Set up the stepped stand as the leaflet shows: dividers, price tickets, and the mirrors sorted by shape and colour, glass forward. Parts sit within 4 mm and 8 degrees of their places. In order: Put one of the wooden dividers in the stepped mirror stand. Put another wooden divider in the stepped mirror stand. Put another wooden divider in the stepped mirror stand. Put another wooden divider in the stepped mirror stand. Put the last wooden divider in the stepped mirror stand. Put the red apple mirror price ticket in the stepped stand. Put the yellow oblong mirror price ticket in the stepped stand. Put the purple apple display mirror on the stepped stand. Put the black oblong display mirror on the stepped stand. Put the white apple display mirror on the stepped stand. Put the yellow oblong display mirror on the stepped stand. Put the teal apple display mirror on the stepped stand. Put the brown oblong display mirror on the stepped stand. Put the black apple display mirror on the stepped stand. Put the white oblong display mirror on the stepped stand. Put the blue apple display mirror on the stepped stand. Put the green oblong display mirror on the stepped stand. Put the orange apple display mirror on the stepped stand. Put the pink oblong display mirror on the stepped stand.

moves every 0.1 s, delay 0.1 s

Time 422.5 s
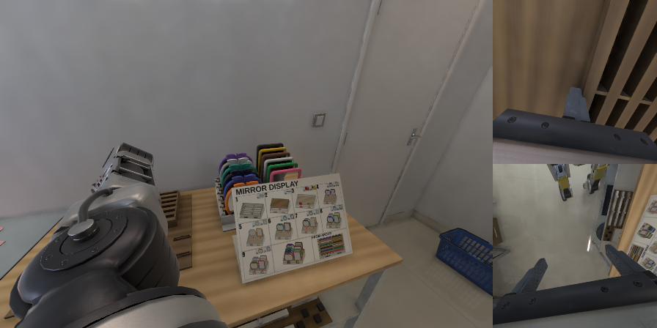C525 R575543246500600500442500581110e600502179 L379634366500600500470500595000e432542336 E555525

L504470486
L504461486
L504456486500500500540
L505453483500500500540
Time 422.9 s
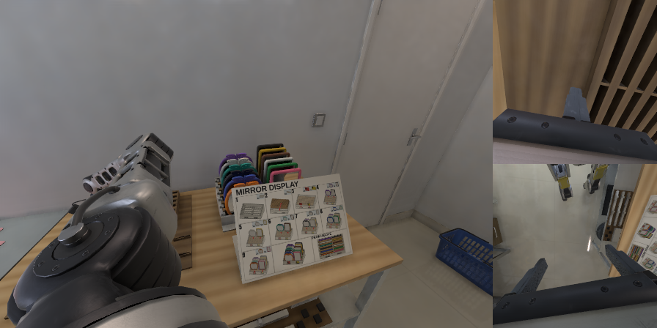C525 R575544246500600500442500581110e600502179 L380623361500600500471500596000e443537342 E555525

L506453480500500500540
L506457481499500499530
L505464484499500499500
L504475488
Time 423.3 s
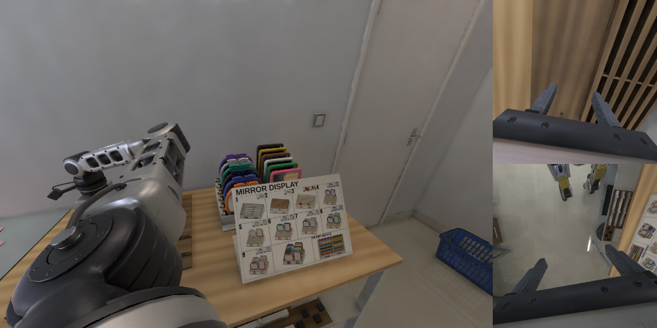C525 R575544246500600500442500581110e600502179 L383603354499600501471499596070e452531345 E555525

L503484492
L501492496
hold
L500500499
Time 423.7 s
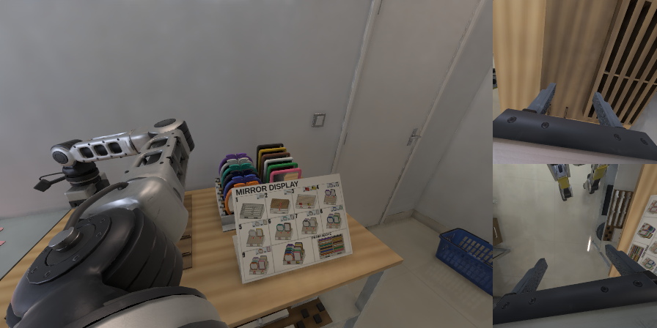C525 R575544246500600500442500581110e600502179 L384595350500600500471500596070e455529345 E555525

hold
hold
hold
hold
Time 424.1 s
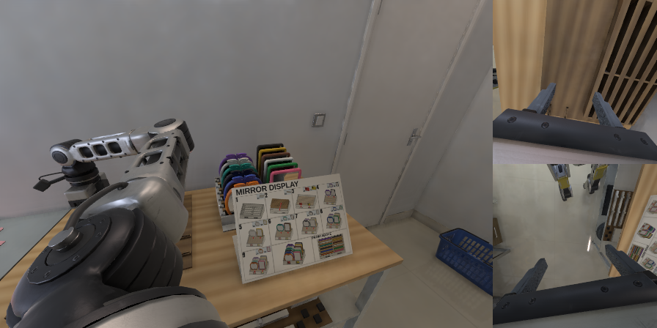C525 R575544246500600500442500581110e600502179 L384595350500600500471500596070e455529345 E555525

hold
hold
hold
hold
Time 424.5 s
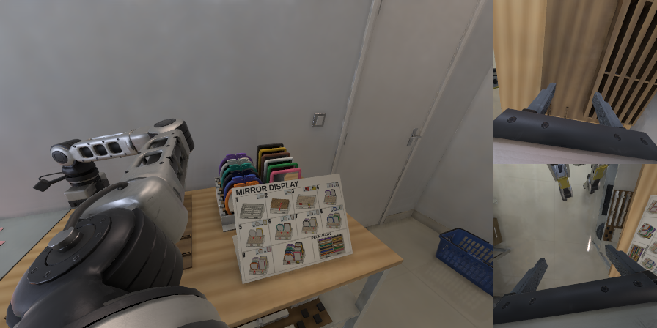C525 R575544246500600500442500581110e600502179 L384595350500600500471500596070e455529345 E555525

hold
hold
hold
hold
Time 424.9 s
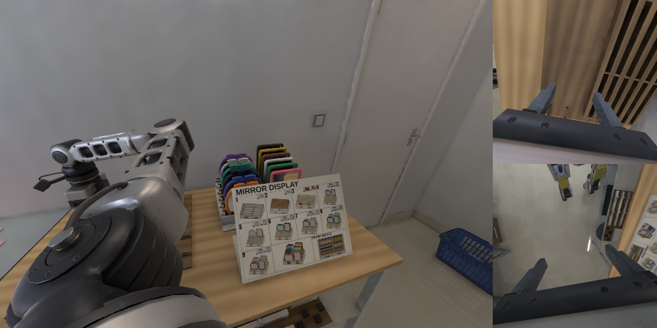C525 R575544245500600500442500581110e600502179 L384595350500600500471500596070e455529345 E555525

done
